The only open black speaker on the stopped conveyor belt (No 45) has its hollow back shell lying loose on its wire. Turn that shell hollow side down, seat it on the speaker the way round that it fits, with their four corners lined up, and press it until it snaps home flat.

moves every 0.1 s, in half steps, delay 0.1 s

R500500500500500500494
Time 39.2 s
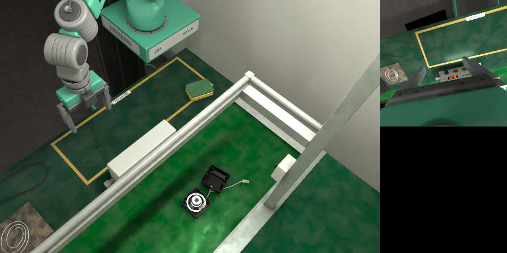C558 R435703385500600500572500569110e458610472

R511500497496492501500
R529502491492478502500
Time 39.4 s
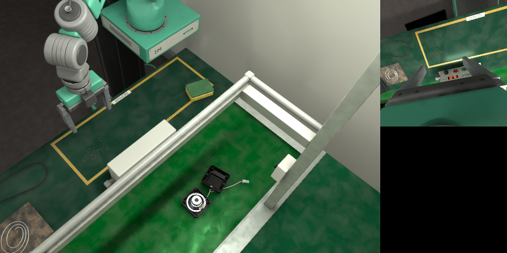C558 R436703385500600499571501571110e458610473

R552504484487458506500
R572506474480442508500
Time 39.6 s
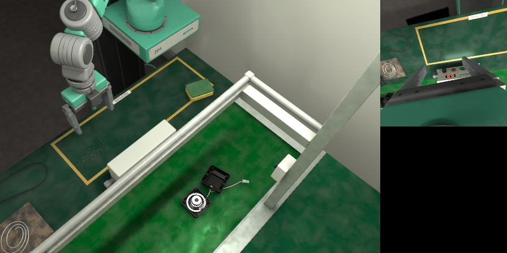C558 R441703383498600495560505580104e460609474

R589508469476432511500
R597506469473426514500
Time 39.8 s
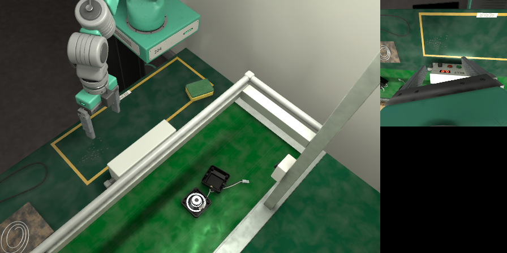C558 R450704380497599486539514591104e463607477

R601508468474424516500
R603506469472422519500
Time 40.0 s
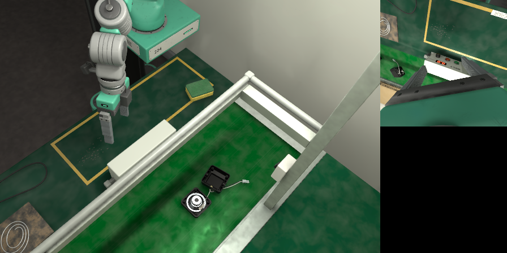C558 R460705377496597475512525596104e467606480

R606508470471422523500
R605506473472424525500
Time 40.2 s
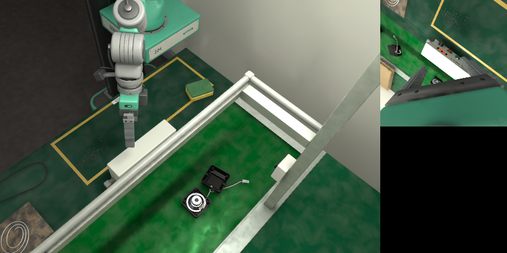C558 R471706374496594465483534593104e469605483

R605508475471426528500
R605508473469426530500
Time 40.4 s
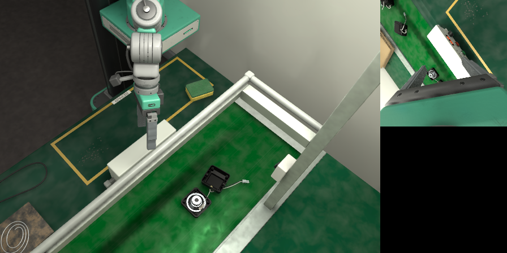C558 R482706371498589455456539580104e472605484

R605510475468428533500
R605508475469430534500
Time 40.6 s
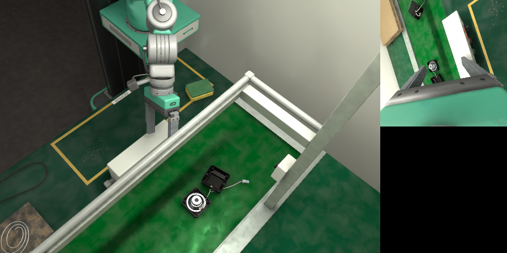C558 R493707368501584445432540561104e475606485

R604524477469434536500
R599548476467436537500
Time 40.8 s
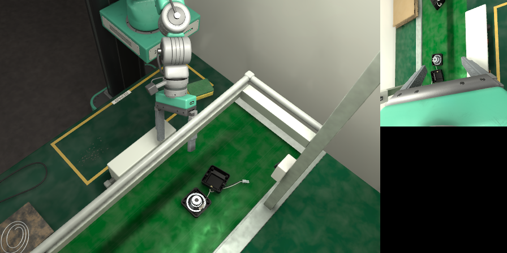C558 R503709366504578437415535538104e478607484

R592572479469444534500
R580582482472452531500
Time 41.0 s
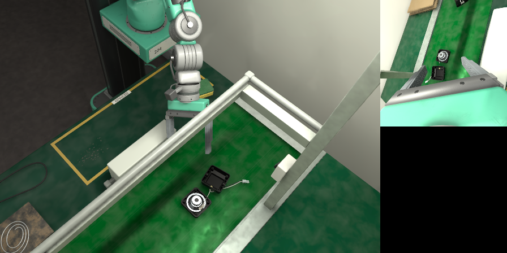C558 R513716363508571430405526516104e482611479

R569578486475460526500
R557572487478468523500
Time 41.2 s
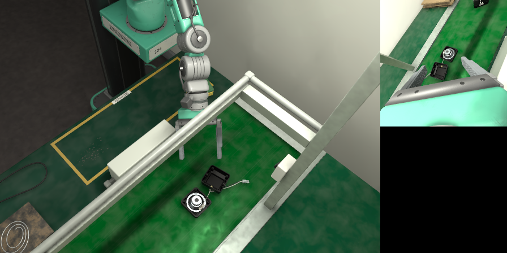C558 R521724362512566426401517499104e486616475

R547562488481474520500
R539552490484478517500
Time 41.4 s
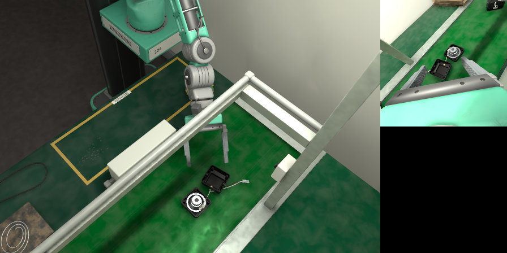C558 R526731360514562423401508489104e490621471

R529540493487484512500
R522528496490488507500
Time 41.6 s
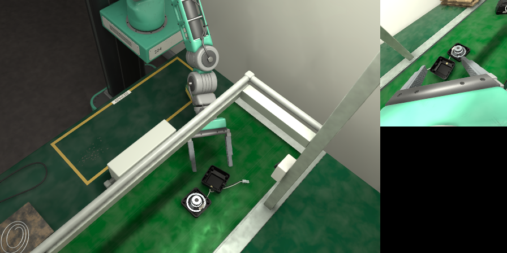C558 R529735360516559421402503482104e493624468

R513516496493492504500
R504508499
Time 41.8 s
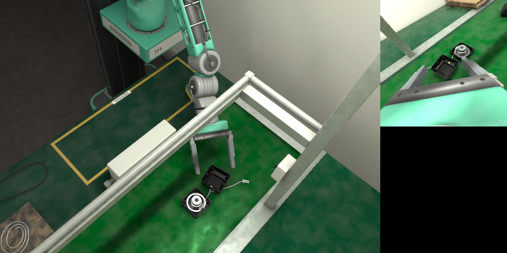C558 R531737359517557420402500479104e494626467

R500500500500500500500
hold
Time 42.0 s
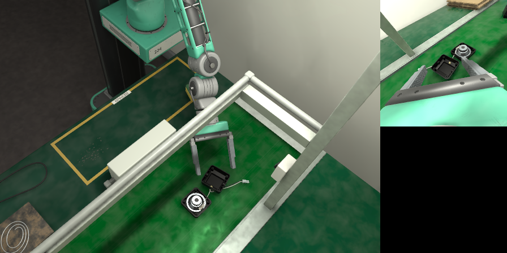C558 R531737359518557420402500479104e494626467

R499500498
R501512496
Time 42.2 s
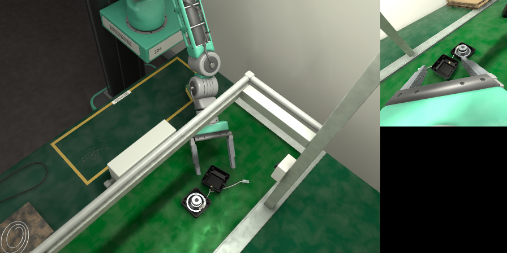C558 R531737359517557420402500479104e494626467

R502530491
R504542484
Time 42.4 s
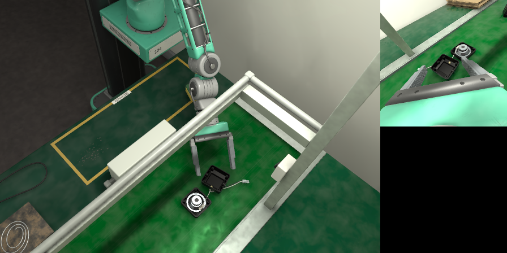C558 R531740358517557420402500479104e495628465

R504544478
R504534478
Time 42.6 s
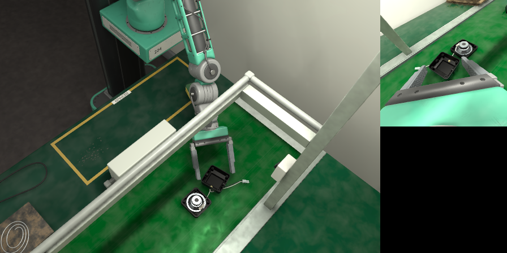C558 R532744356517557420402500479104e496632462

R504526484
R503514491
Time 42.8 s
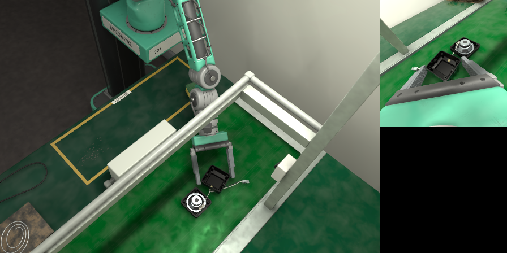C558 R532747354517557420402500479104e497635460

hold
hold
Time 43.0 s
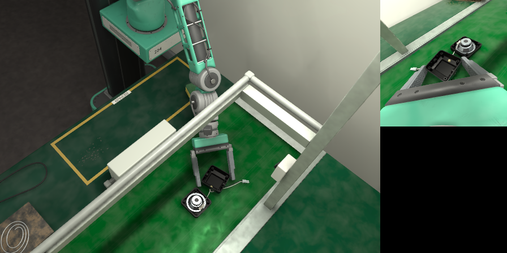C558 R532748354517557420402500479104e497636460

R500500500500500500497
hold
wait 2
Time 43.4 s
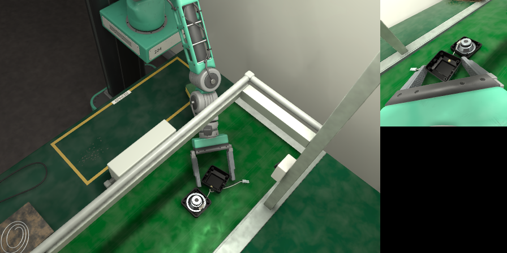C558 R532748354517557420402500479104e497636460

hold
R500500500500500500497
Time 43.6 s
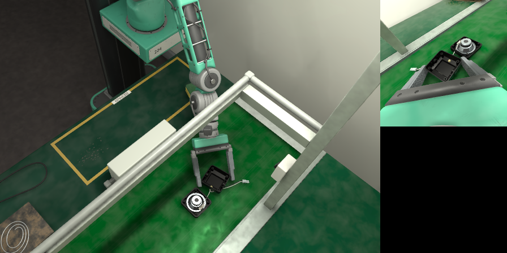C558 R532748354517557420402500479101e497636460

hold
R500500500500500500497
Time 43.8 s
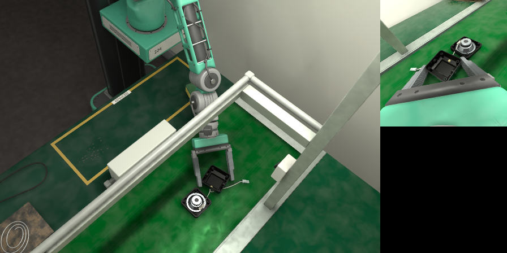C558 R532748354517557420402500479098e497636460

hold
R500500500500500500497
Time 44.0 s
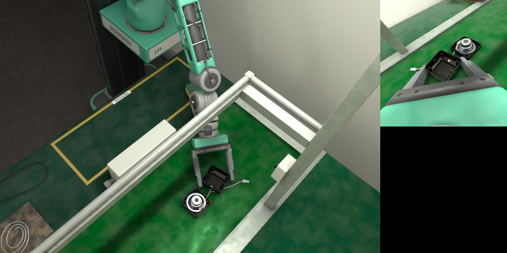C558 R532748354517557420402500479097e497636460

hold
hold
R500484500502508491500
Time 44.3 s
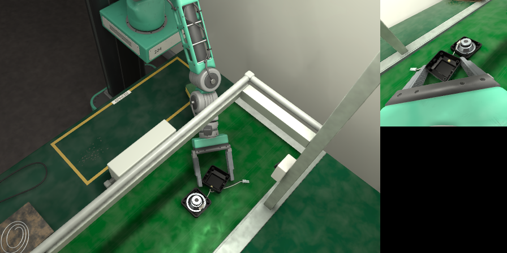C558 R532748354517557420402500479096e497636460

R499466498505518482500
R498462494507534467500
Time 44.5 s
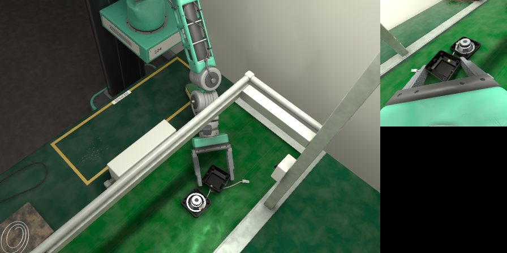C558 R532745354516557420401507485096e497634461

R497472490508550452500
R497482490508558443500
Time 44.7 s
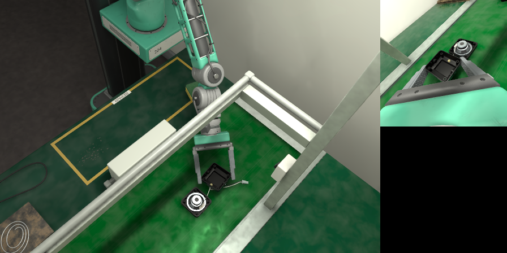C558 R532742353512557419403523502096e498633462

R497480490506558444500
R491484492504558444500
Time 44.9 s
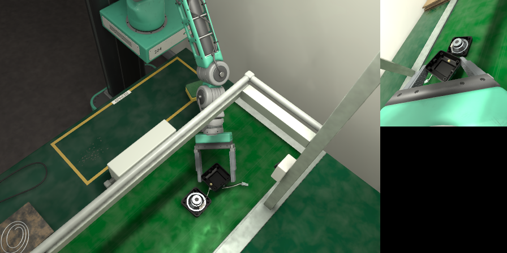C558 R531740352507557418412542522096e499633463

R491486490502558443500
R489490491502558443500
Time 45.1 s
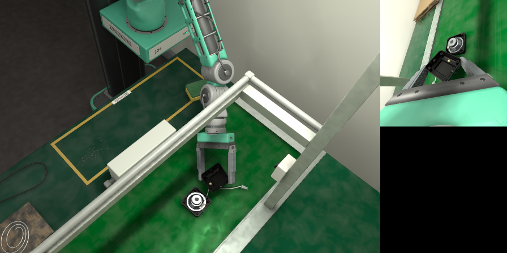C558 R530739351502557418429558539096e501634463

R489492493500556444500
R488494495497558442500
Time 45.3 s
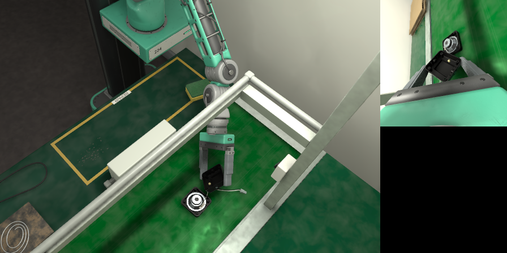C558 R529738350497557418451571551096e502635464

R484498496495558443500
R486496496493556443500
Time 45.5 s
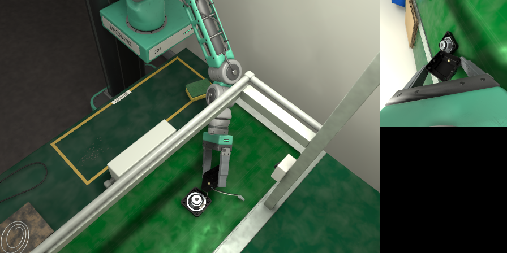C558 R528738350492557419478579558096e503636464

R485494500492556444500
R486494502490558445500
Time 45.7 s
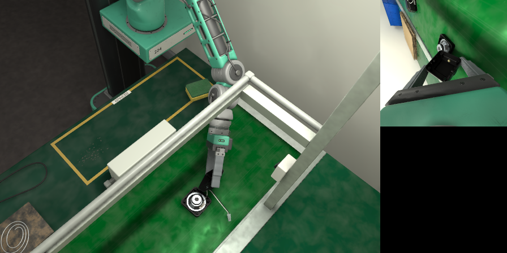C558 R526737350487557419506582557096e505637464

R484494503490558445500
R484494503488558445500
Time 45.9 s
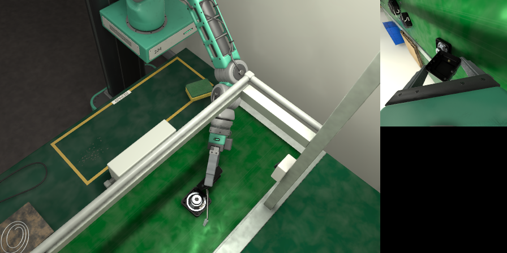C558 R525737350482557420534580549096e506638464

R485492505486558446500
R487494506484556446500
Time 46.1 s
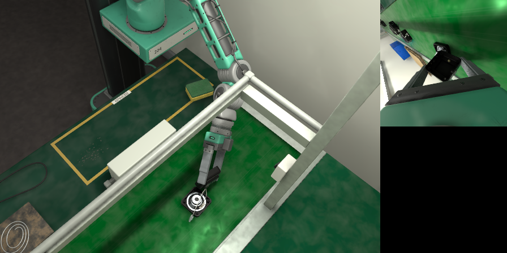C558 R523736350476557422558573536096e507640464

R487496506481556445500
R490496507480558448500
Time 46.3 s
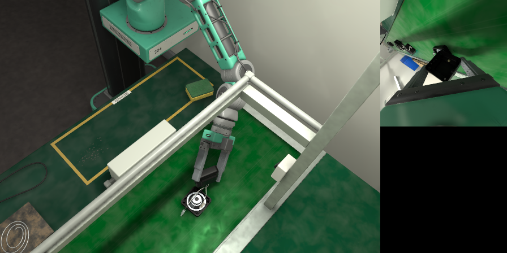C558 R522735351472557423577561518096e508641464

R492498509478558448500
R494500508476556449500
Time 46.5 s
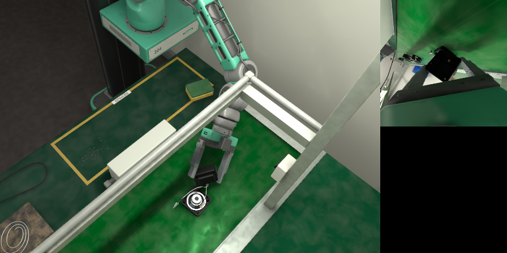C558 R521735352467557425589546496096e510643464

R492504509476556449500
R496510507478550454500
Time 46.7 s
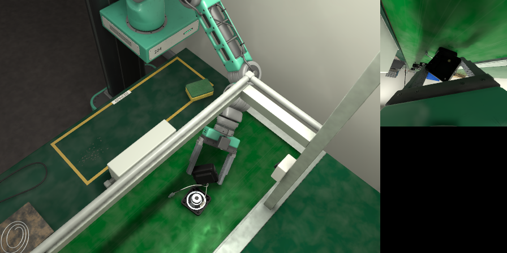C558 R520735352463557427593528474096e511645464

R498516507478544463500
R500518506483534472500
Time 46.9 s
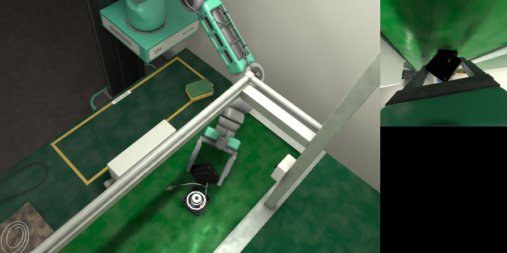C558 R520737353459557429590512458096e513648463

R499514504487526479500
R501506502492514488500
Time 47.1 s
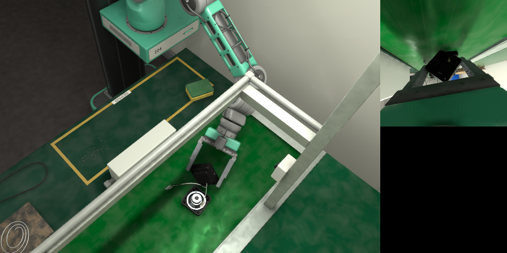C558 R520739354457557431586503449096e514651463

hold
R500500500
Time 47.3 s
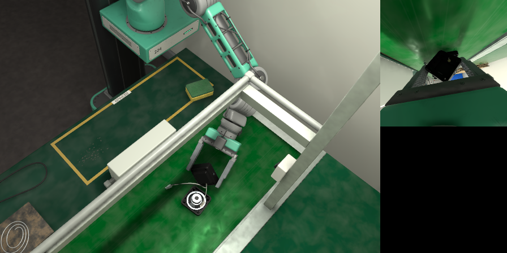C558 R520739354456557431585500447096e514652463

R500500500500500500500
hold
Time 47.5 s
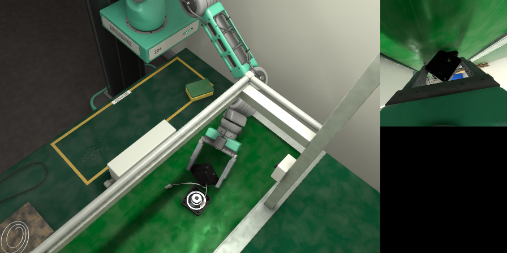C558 R520739354456557431585500447096e514652463

hold
R501510502500500500496
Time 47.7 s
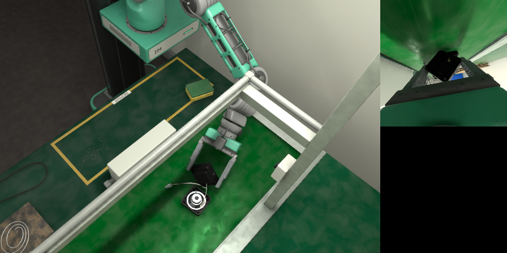C558 R520739354456557431585500447096e514652463

R501518504500500500509
R507518510
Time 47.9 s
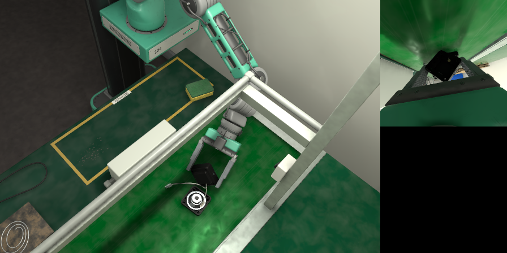C558 R520740354456557430584500446096e514652463

R512516517
R512514519502498499509
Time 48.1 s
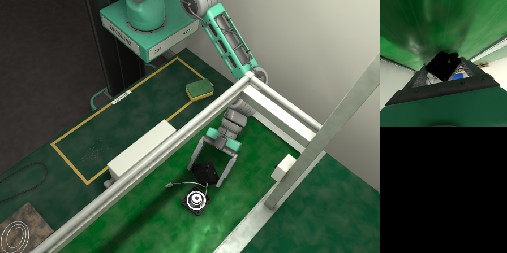C558 R522741356456557431585500447097e515653463

R510508520
R512508519
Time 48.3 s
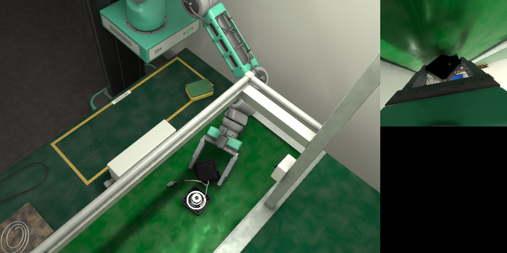C558 R522742358457557430585500447097e516652464

R512510519
R512510517
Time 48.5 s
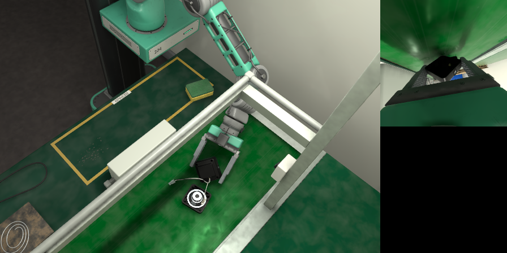C558 R524743360457557430585500447097e516653465

R509510516
R509512516
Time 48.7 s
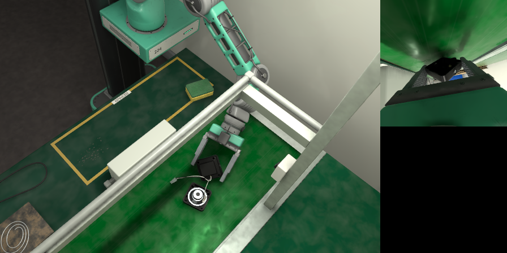C558 R525744361457557430585500447097e517653466

R508512514
R508512512
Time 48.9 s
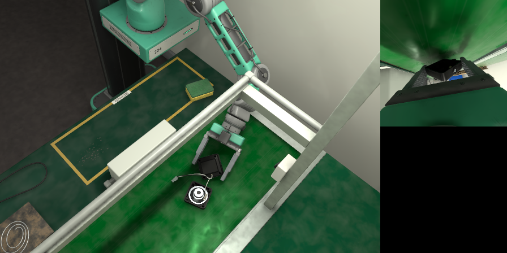C558 R526745363457557430585500447097e518654466

R507514510
R507514510
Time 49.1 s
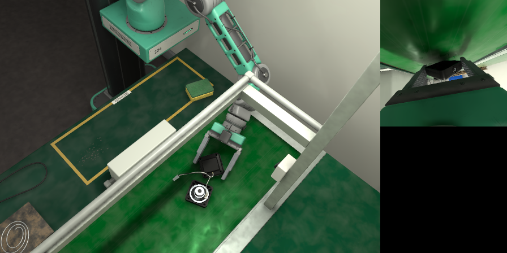C558 R527747364457557430585500447097e518654467

R505512509
R504508505
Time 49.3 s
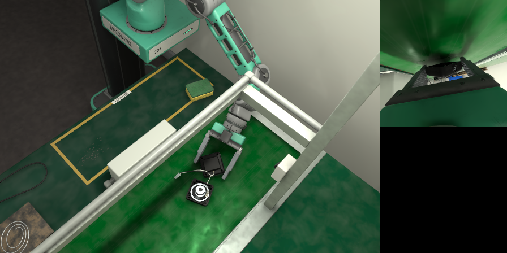C558 R527748365456557430585500447097e519655467

hold
hold
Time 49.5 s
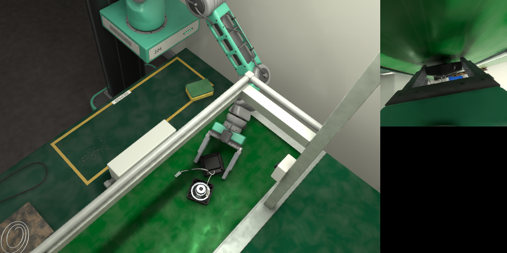C558 R527748365456557430585500447097e519655467

hold
hold
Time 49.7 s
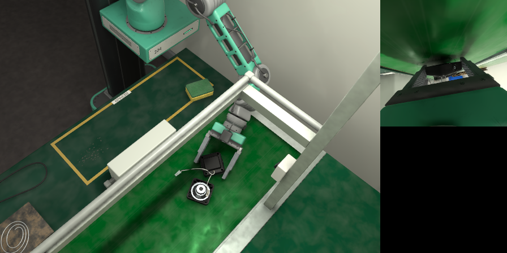C558 R527748365456557430585500447097e519655467

hold
hold
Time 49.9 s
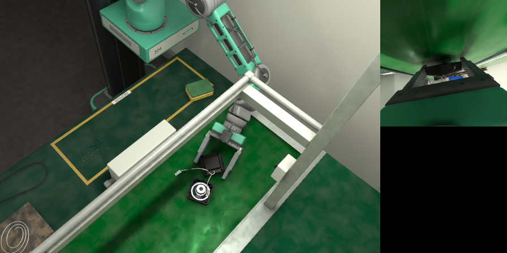C558 R527748365456557430585500447097e519655467

R500502500500500500513
hold
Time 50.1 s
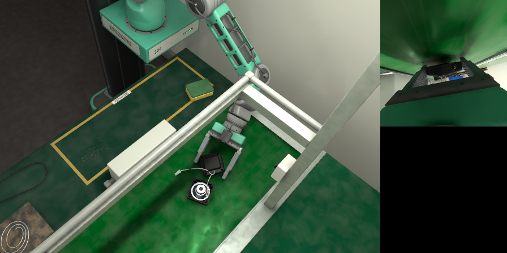C558 R527748365456557430585500447097e519656467

hold
hold
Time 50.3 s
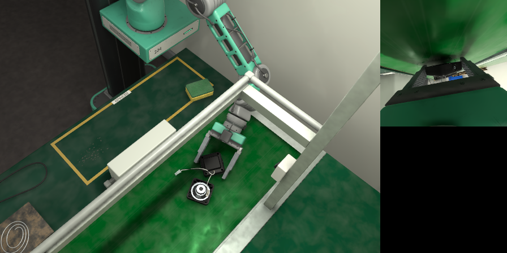C558 R527748365456557430585500447097e519656467

hold
hold
